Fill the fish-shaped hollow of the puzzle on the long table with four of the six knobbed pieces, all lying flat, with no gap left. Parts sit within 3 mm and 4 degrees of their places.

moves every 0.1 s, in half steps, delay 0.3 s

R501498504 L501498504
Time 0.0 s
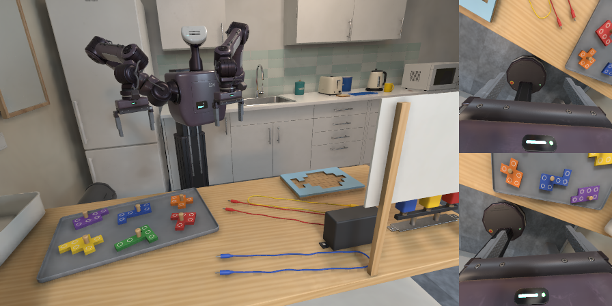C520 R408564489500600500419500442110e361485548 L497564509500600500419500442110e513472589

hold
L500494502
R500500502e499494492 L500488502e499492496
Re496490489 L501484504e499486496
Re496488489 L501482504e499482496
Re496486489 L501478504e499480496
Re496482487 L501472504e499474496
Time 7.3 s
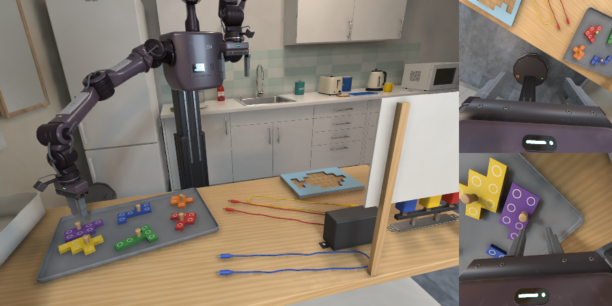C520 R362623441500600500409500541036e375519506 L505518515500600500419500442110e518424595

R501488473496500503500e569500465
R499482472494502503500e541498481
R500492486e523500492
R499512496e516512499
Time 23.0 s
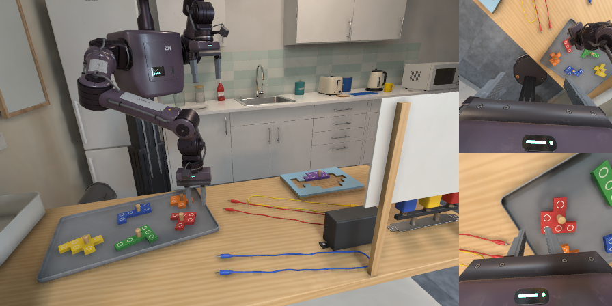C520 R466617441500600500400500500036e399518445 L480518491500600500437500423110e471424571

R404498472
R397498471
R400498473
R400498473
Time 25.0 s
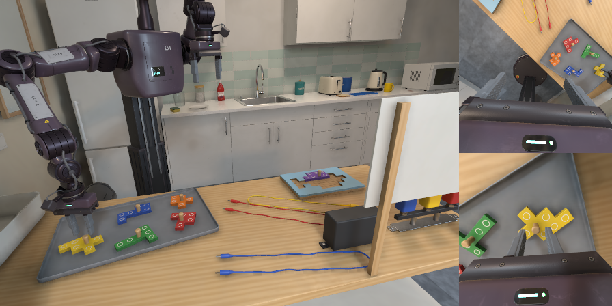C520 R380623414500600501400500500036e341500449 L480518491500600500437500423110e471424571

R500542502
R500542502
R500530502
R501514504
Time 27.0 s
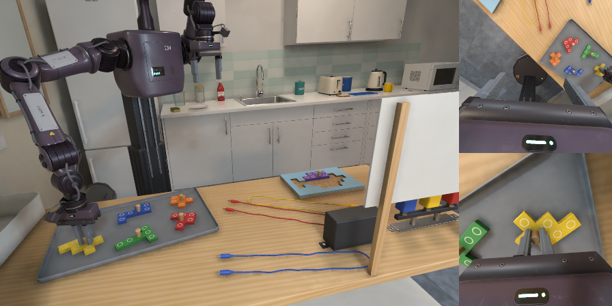C520 R380630414500600500400500500025e344504448 L480518491500600500437500423110e471424571

R554430527500488500500
R580456537500480500500
R595484544500472500500
R602496547502468500500
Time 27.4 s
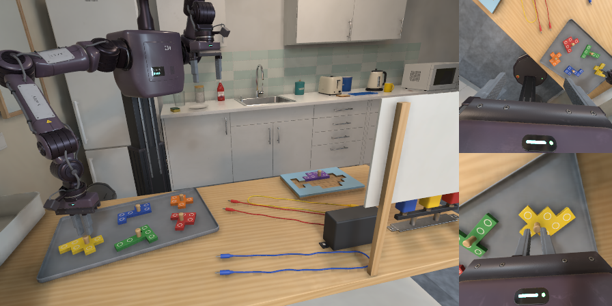C520 R385618415500600499400500497006e340498450 L480518491500600500437500423110e471424571

R602498547500468500500
R600498547500470500500
R600498547500470500500e573532479
R600498547500468500500
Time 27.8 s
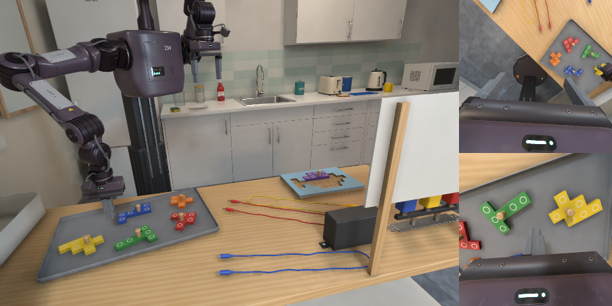C520 R405614424500600500403500476000e349504446 L480518491500600500437500423110e471424571

R598498548500470500500
R593498544500476500500
R584498538500482500500
R564498531500490500500
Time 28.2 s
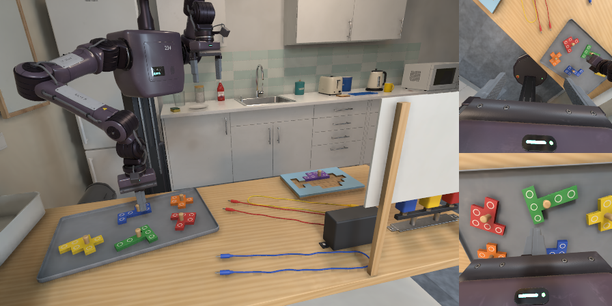C520 R427614434500600500411500454000e364511442 L480518491500600500437500423110e471424571

R545498525
R521498515
R503498506
R498498502
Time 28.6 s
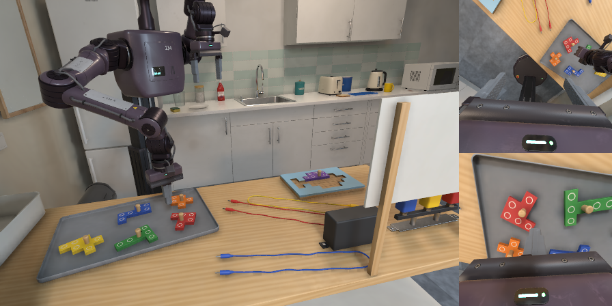C520 R444614442500600500417500444000e377516442 L480518491500600500437500423110e471424571

hold
R496498501500500500536
R476498492
R450500480500496500500
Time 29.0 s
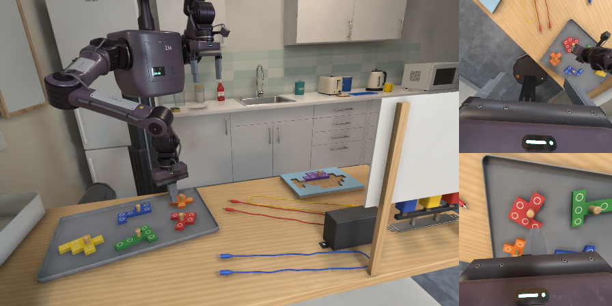C520 R446614443500600500417500444000e378516442 L480518491500600500437500423110e471424571

R428500470498492500500e445476498
R415498466498490500500e437472501
R410496463500490500500e434472506
R410498463500488500500e435472510
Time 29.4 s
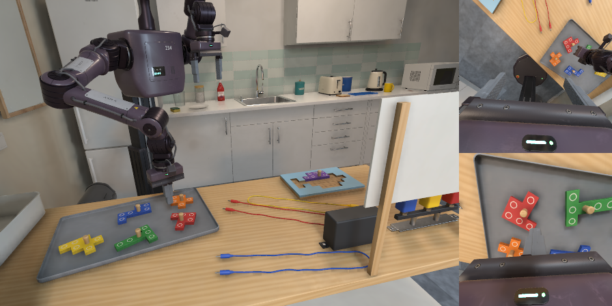C520 R439615439500600500418500442012e370513442 L480518491500600500437500423110e471424571

R410498463500488500500e437472513
R410498463500488500500e444470514
R410498463500488500500
R410498463500490500500
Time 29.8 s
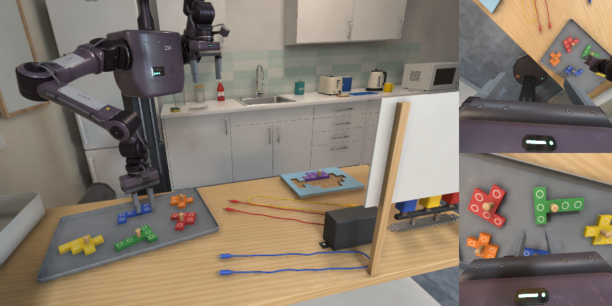C520 R419615431500600500423500436036e354506444 L480518491500600500437500423110e471424571

R408498461500490500500
R410500463500488500500
R419506468500490500500
R432514473498494500500
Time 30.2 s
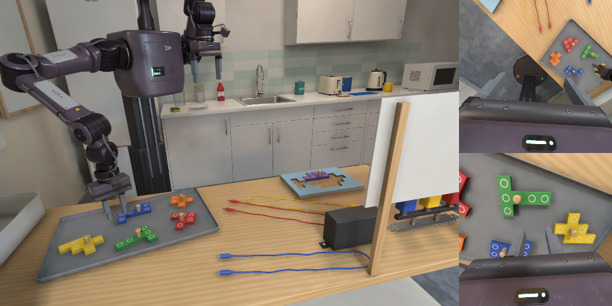C520 R399615422500600500429500429036e343500448 L480518491500600500437500423110e471424571

R456524483498496500500
R476528492
R492516499
hold
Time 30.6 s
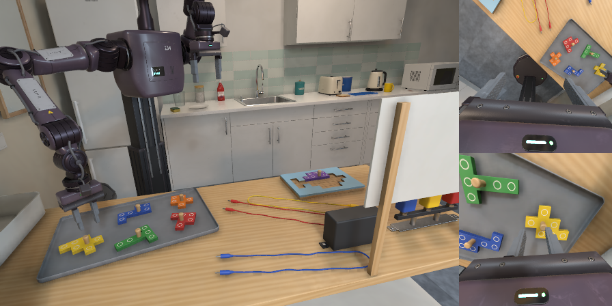C520 R382617414500600500434500425036e339498450 L480518491500600500437500423110e471424571

R501498504
hold
R500504502
R500522502
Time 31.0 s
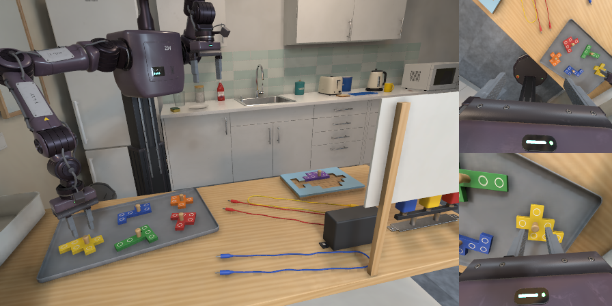C520 R381620414500600500434500424036e340499450 L480518491500600500437500423110e471424571

R501538504
R500538502
R500528502
R500514502
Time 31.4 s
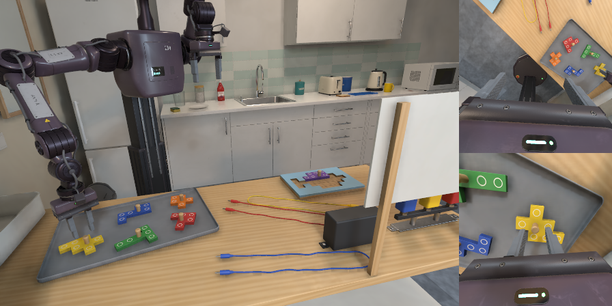C520 R381624414500600500434500425036e342501449 L480518491500600500437500423110e471424571

hold
hold
R501496504500500500464
hold
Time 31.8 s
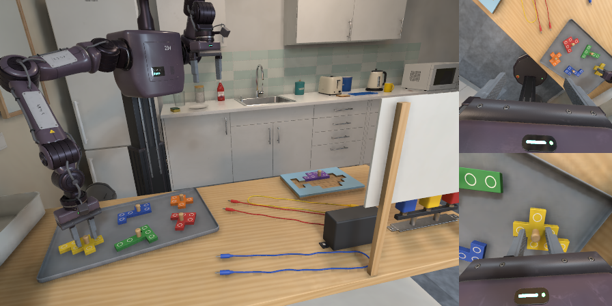C520 R381630413500600500434500425036e344504448 L480518491500600500437500423110e471424571

R500498502
hold
hold
hold
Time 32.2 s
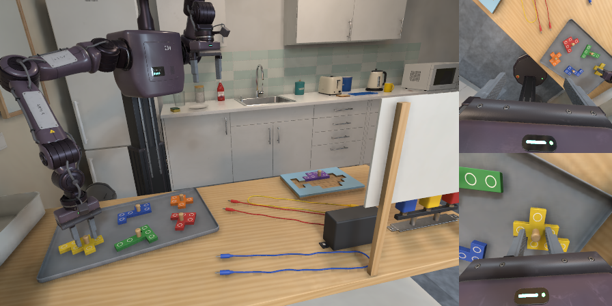C520 R381630413500600500434500425032e344504448 L480518491500600500437500423110e471424571

hold
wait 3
R500470502
R505442503
R522426510500498500500
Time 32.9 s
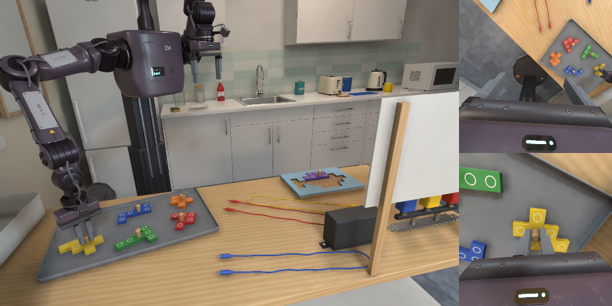C520 R381630414500600500434500425015e344504448 L480518491500600500437500423110e471424571

R546428520500496500500
R572450526500488500500
R591478531500480500500
R601496533500478500500
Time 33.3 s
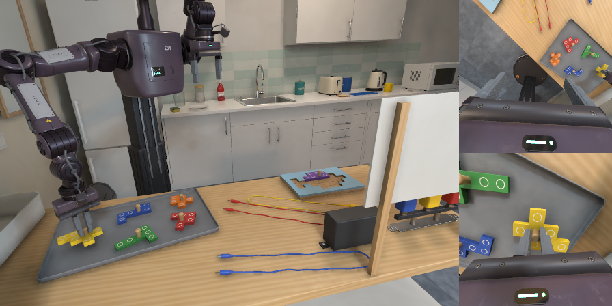C520 R384617415500600500435500424015e340498450 L480518491500600500437500423110e471424571

R602498535500478500500e564528472
R600498535500476500500e565528476
R598496536500476500500e570530480
R594498538500478500500e576532482
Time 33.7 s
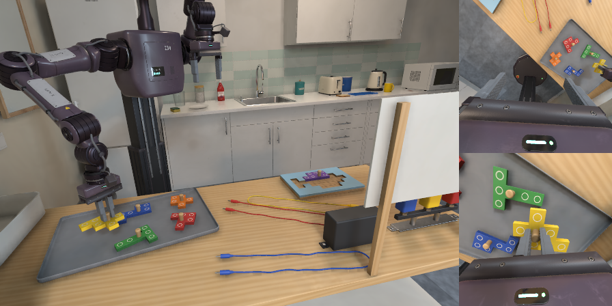C520 R404613421500600500447500415015e349503445 L480518491500600500437500423110e471424571

R600496535500478500500e579528486
R600498535500476500500e585526489
R599498533500476500500e588524495
R598498536498476500500e593522500
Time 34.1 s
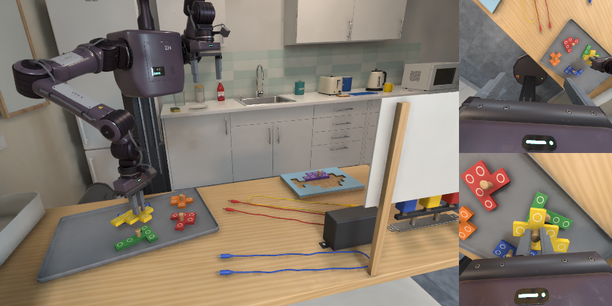C520 R426613428500600500462500407015e364509442 L480518491500600500437500423110e471424571

R600498535498476498500e594516504
R598498536500478498500
R598496536500478500500
R598496536500478500500
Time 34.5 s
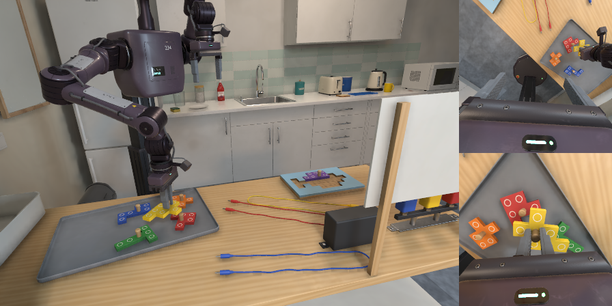C520 R448613436500600500480500402015e384513441 L480518491500600500437500423110e471424571

R598498536500478500500
R591498533498484500500
R580496528498490498500
R563496523
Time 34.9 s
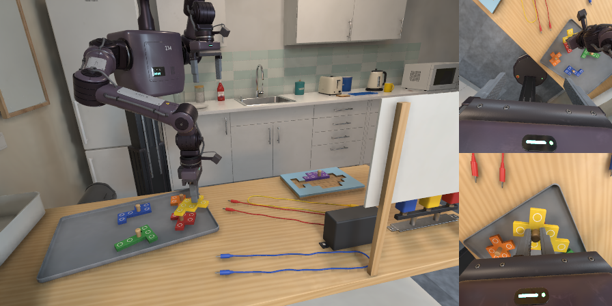C520 R470613443500600501497501400015e405516446 L480518491500600500437500423110e471424571

R544496519500498500500
R522498510
hold
hold
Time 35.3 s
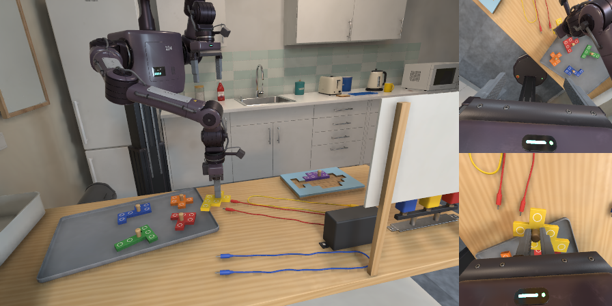C520 R487613448500600500504500400015e419516454 L480518491500600500437500423110e471424571

hold
hold
hold
R499496504 B502501501
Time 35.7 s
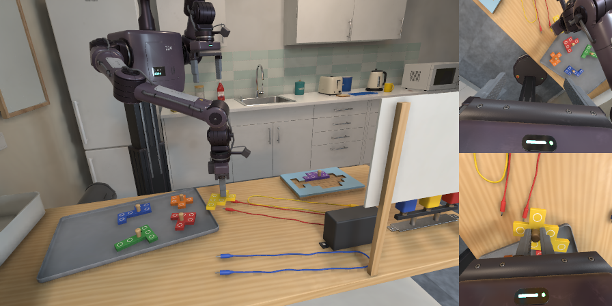C520 R489613449500600500505500400015e420516455 L480518491500600500437500423110e471424571

B506505504
B512511509
B519517515
R507500505 B525522519
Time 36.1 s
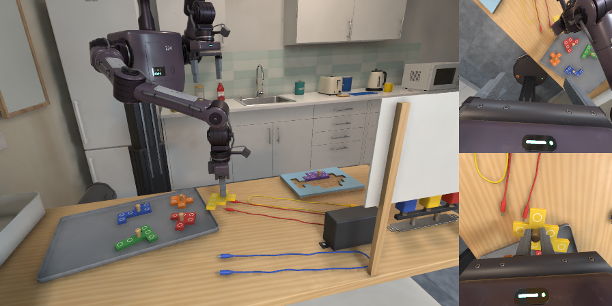C520 R490613449500600500505500400015e422516455 L481518491500600500437500422110e472424571

B531527523
B535531527
B538535530
B541537531
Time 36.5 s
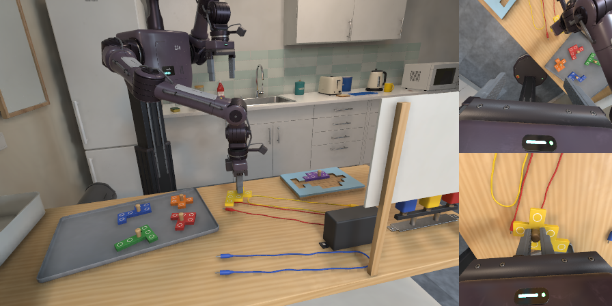C520 R511613455500600500511500401015e443516457 L500518496500600500441500419110e486425576

B543539533
B544540534
B544541534
B544540534
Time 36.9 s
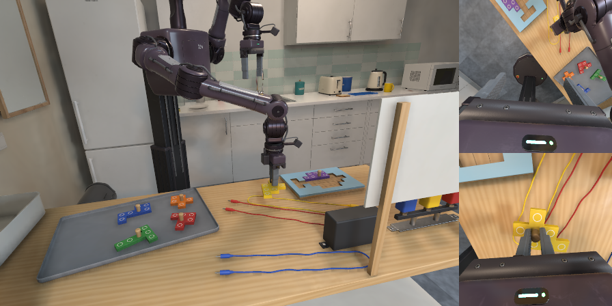C520 R545613468500600500520500402015e477516463 L530518508500600500449500414110e508424586

B542538532
B539535530
B535531527
B531528524
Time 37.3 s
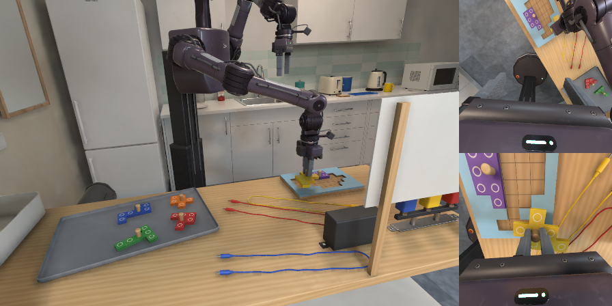C520 R585613487500600500531500405015e513516473 L566519525500600500460500408110e532424599

B526523520
B520518516
B514512511
B508507506
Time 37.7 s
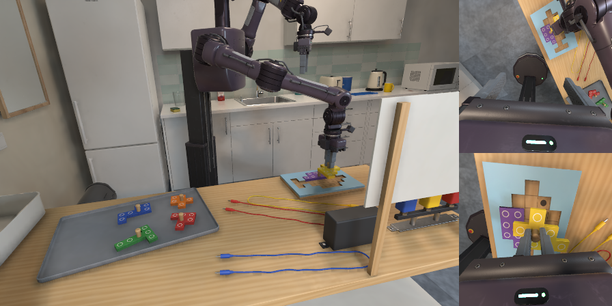C520 R606613500500600500537500407015e539516483 L584518537500600500466500406110e548424610

hold
hold
hold
hold
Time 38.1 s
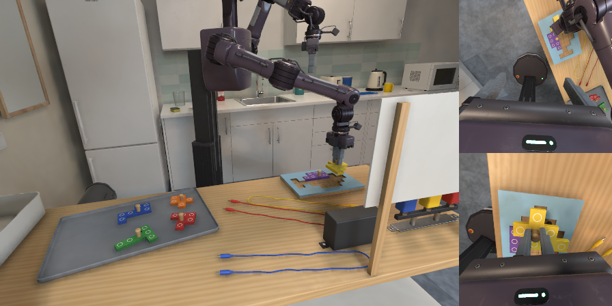C520 R613613505500600500539500408015e546516486 L590518541500600500468500405110e552424613

hold
hold
hold
hold
